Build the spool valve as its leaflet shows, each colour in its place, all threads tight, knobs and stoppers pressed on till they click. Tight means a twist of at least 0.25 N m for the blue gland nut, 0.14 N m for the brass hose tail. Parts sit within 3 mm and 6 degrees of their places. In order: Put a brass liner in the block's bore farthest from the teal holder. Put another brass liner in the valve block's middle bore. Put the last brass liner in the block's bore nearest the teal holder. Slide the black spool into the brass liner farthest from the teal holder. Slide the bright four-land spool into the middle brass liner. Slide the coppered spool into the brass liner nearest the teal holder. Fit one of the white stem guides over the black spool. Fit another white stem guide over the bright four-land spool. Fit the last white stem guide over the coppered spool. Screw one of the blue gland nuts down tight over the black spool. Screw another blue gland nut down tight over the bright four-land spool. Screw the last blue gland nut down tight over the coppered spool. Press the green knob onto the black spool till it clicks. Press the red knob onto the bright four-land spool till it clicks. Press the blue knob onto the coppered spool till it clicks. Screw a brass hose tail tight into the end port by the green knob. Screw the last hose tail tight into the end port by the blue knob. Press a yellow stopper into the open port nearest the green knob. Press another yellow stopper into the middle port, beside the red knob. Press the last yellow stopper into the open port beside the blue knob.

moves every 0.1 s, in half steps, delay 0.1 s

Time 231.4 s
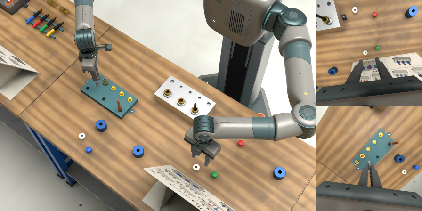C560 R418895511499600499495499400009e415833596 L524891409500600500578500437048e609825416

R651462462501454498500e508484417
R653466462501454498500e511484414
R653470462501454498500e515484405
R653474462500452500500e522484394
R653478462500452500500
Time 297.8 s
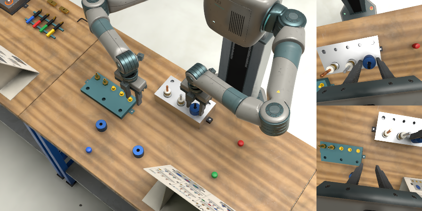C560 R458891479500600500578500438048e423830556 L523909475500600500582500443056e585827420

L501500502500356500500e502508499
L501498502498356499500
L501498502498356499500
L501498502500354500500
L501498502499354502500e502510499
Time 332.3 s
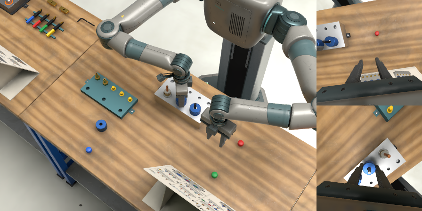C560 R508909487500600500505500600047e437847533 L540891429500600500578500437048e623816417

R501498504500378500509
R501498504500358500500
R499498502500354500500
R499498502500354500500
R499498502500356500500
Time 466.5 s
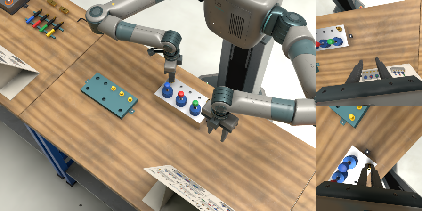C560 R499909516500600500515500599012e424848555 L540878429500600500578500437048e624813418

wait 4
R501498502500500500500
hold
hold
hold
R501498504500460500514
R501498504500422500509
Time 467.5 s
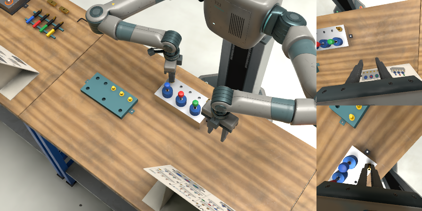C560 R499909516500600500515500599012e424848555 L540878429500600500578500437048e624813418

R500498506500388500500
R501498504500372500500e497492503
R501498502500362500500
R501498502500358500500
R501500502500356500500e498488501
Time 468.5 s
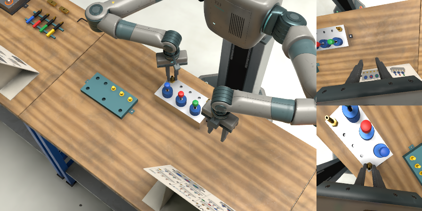C560 R499909516500600500402500480021e424845555 L540878429500600500578500437048e624813418

R501498502499356498500
R501498502498354499500e497488503
R499498502498354499500
R499498502500354500500
R501498502500354500500
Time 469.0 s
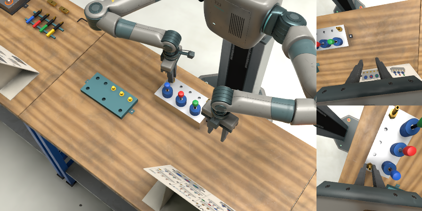C560 R499909516500600500470500405021e424842555 L540878429500600500578500437048e624813418

R501498502500354500500e501488498
R501500502500354500500
R501500502500356500500
R501498502500356500500
R499498502500356500500e500492500
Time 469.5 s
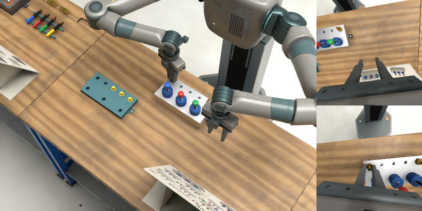C560 R499909516500600500569500428021e424840555 L540878429500600500578500437048e624814418

R499498502500354500500
R499498502500354500500e500490500
R501498502500354500500
R501498502498354499500e499486502
R501500502499354498500
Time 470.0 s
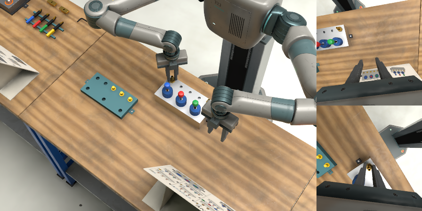C560 R499909516500600500597500526021e424839555 L540878429500600500578500437048e624813418

R499500502500384500500
R499498502500468500500
R501498502500556500487
R501498502500616500500e499504502
R501500504500638500500
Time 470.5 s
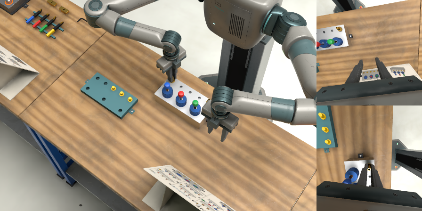C560 R499909516500600500582500557012e424838555 L540878429500600500578500437048e624814418

R501500504500644500500
R501500504502646501495
R501500504502646501500
R501500504502646501500e500510500
R499500504500646500500
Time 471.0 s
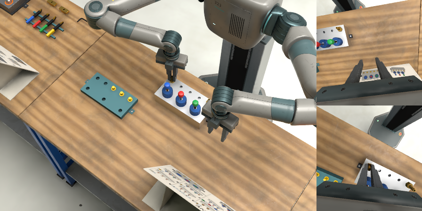C560 R499909516500600500590500456012e424840555 L540878429500600500578500437048e624814418

R499500504500646500500
R499500504500646500500e499510504
R499500504502646501500
R498500506502646501500
R498500506500646500500e499510504
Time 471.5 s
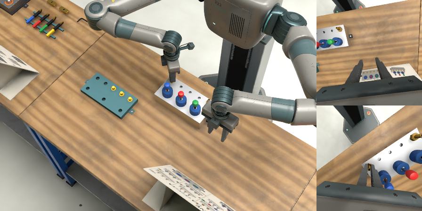C560 R499909516500600500505500400012e424841555 L540878429500600500578500437048e624813418

R498500506500646500500
R498500506502646501500
R498500506502644501500e499508502
R498500508502644501500
R500500508502646501500
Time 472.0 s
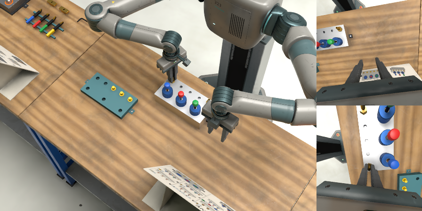C560 R499909515500600500415500447012e424844555 L540878429500600500578500437048e624813418

R500500508502646501500
R500500508502646501500e499512502
R500500508502644501500e497506503
R500500508502646499500
R502500509502646499500
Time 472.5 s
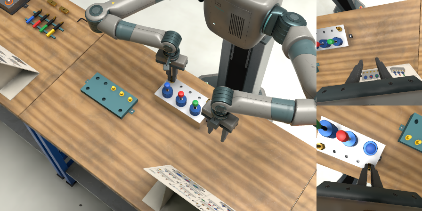C560 R499909515500600500413500549012e424846555 L540878429500600500578500437048e624813418

R502500509502646499500
R502500507502644501500e500512500
R502500507502634501500
R502500507502560501500
R502498507502468499515
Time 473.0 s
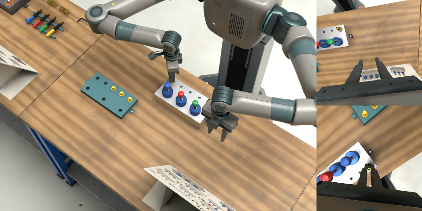C560 R498909516500600500497500600012e424848555 L540878429500600500578500437048e624813418

R502498507501396498509e499492504
R501498502500366500500
R500498500498358499500
R500500500500356500500
R499500502500354500500e498486501
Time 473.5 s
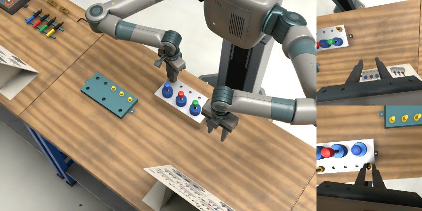C560 R499909516500600500430500571021e424847555 L540878429500600500578500437048e624813418

R501500502500354500500
R501498502498354499500
R501498502498354499500
R499498502500354500500e498488501
R499498502500354500500
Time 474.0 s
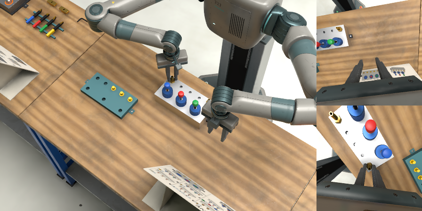C560 R499910516500600500404500472021e424845555 L540878429500600500578500437048e624814418

R501498502500356500500
R501498502501356498500
R501498502501356498500e497488503
R499498502500354500500
R499498502498354499500
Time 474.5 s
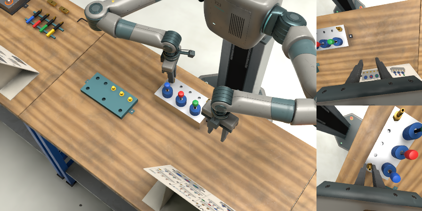C560 R499909516500600500478500403021e424843555 L540878429500600500578500437048e624814418

R501500502500354500500
R501500502500354500500e498492501
R501498502500354500500
R501498502500354500500
R501498502500356500500e498492501
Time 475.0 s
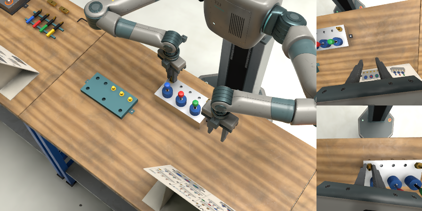C560 R499909516500600500575500434021e424840555 L540878429500600500578500437048e624813418

R499498502500356500500
R499498502500356500500
R499500502498354499500e499486502
R501498502498354499500
R501498502500354500500
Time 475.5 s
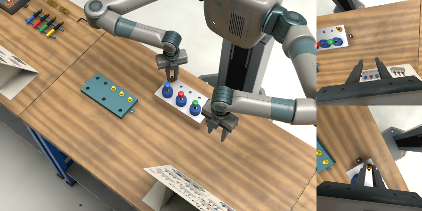C560 R499910516500600500594500534021e424839555 L540878429500600500578500437048e624813418

R501498502500384500500
R499498502500430500500
hold
hold
hold
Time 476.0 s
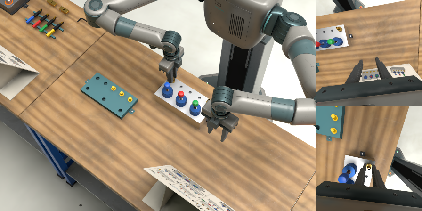C560 R499909516500600500557500582021e424837555 L540878429500600500578500437048e624814418

R501500502
R501500502500512500487
R501500502500552500500
R501498502500596500500e499504502
R503498505500628500500
R501498504500642500500
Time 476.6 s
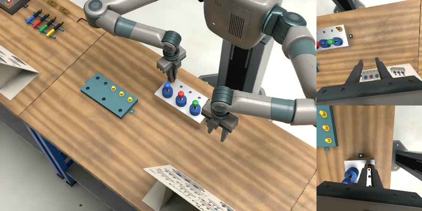C560 R499910516500600500581500559012e424838555 L540878429500600500578500437048e624814418

R501498504500644500495e502510501
R501498504502646499500
R501498504502646499500
R501498504500646500500e497508503
R499498504500646500500
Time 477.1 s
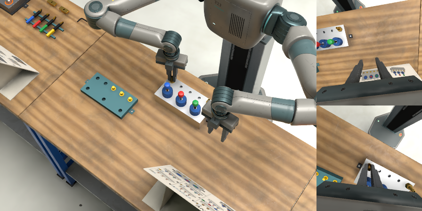C560 R499910516500600500591500458012e424840555 L540878429500600500578500437048e624813418

R499498504500646500500
R499498504502646501500
R499498504502646501500e497508503
R498498506502646501500
R498498506500646500500
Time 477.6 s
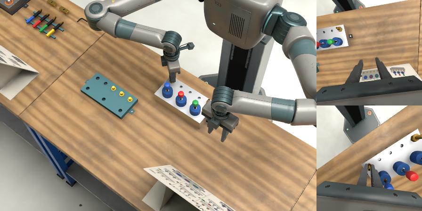C560 R499910516501600500507500400012e424842555 L540878429500600500578500437048e624814418

R498498506502644501500
R498498506502644501500e499506502
R498498508502646501500
R498498508502646501500
R498498508502646501500
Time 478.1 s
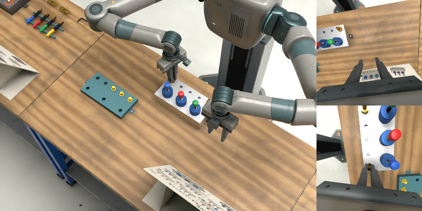C560 R499910515501600499416500446012e424844555 L540878429500600500578500437048e624813418

R500498508502646501500e499512502
R500498508502646501500e502508499
R500498508502644501500e502508499
R502498509502644499500e499510504
R502498509502646499500e501512502
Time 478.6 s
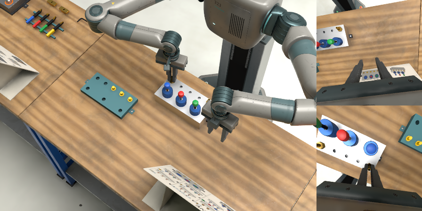C560 R499910515500600499412500547012e424846555 L540878429500600500578500437048e624813418

R502498509502646499500e501512502
R502498507502646499500e499514504
R502498507502638499500
R502498507502570499500
R502498507502480501515
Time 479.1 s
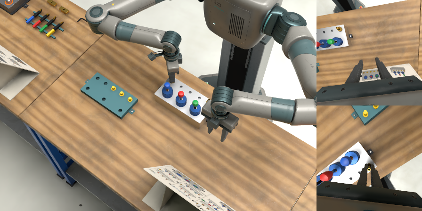C560 R498910516500600499496501600012e424848556 L540878429500600500578500437048e624813418

R502498507502406501509e498492499
R501498502500372500500
R500498500501360498500
R500500500501360498500e497488503
R501500502500358500500
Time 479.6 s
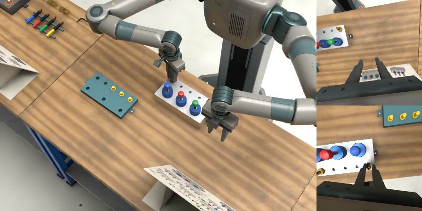C560 R499910516500600500433500574021e424848555 L540878429500600500578500437048e624814418

R501498502498358499500
R501498502498358499500
R499498502498360499500e497490505
R499498502500360500500
R501498502500360500500
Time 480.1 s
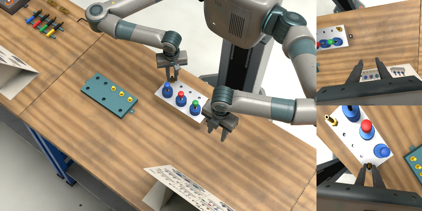C560 R499910516500600500402500480021e424845555 L540878429500600500578500437048e624813418

R501498502500360500500e498490501
R501498502501358498500
R499498502500358500500
R499500502500358500500e498488501
R501500502500360500500
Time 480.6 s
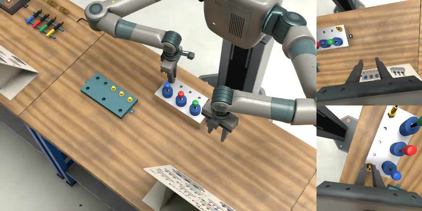C560 R499910516500600500467500406021e424843555 L540878429500600500578500437048e624813418

R501498502500360500500
R501498502501360498500
R501498502501360498500e497490503
R499498502500360500500
R499498502498358499500
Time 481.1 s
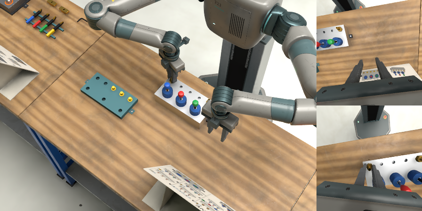C560 R499910516500600501564500423021e424841555 L540878429500600500578500437048e624814418

R501498502498360499500e499492502
R501498502500424500500
R501498502500514500487
R499500502500590500500e502504501
R499500502500628500500
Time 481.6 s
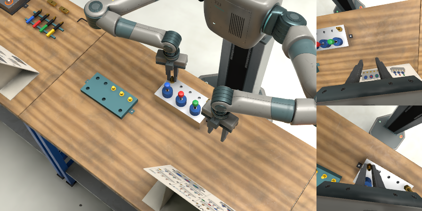C560 R499910516500600500594500466013e424839555 L540878429500600500578500437048e624813418

R499500502500640500500
R498500501500642500500
R497500503500642500500e501510504
R497500503502642501500
R497500505501642502500
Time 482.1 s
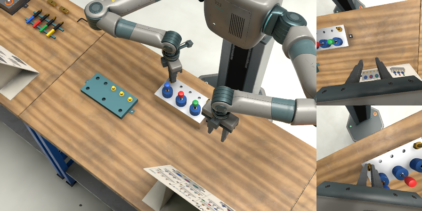C560 R499910516501600500522500402013e424842555 L540878429500600500578500437048e624813418

R497500505501642502500e498508501
R497500505501642502500
R496500507502642501500
R498500508502642501500
R498500508502642501500e499514504
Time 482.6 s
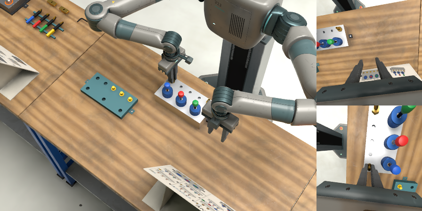C560 R499910515501600500427500431013e424843555 L540878429500600500578500437048e624813418

R497500510502642501500e499510504
R499500510502642501500e499508502
R499500510502642501500e499510502
R499500510502642501500e502514501
R501500511502642499500e501512502
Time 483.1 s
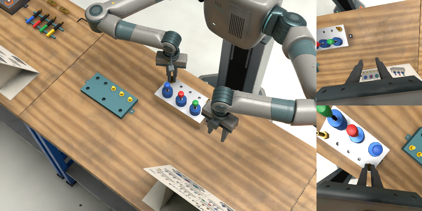C560 R499910515500600499404500527013e424846555 L540878429500600500578500437048e624814418

R502500509502642499500
R502500509502642499500
R502500507502642499500
R500500506502642499500e504512501
R498500506502584501492
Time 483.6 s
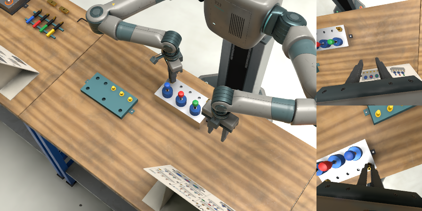C560 R499910516500600499474501597012e424849556 L540878429500600500578500437048e624813418

R498500506502496501514
R498500506502418501509
R499500504500376500500
R499498502500362500500e495488503
R501498502500358500500
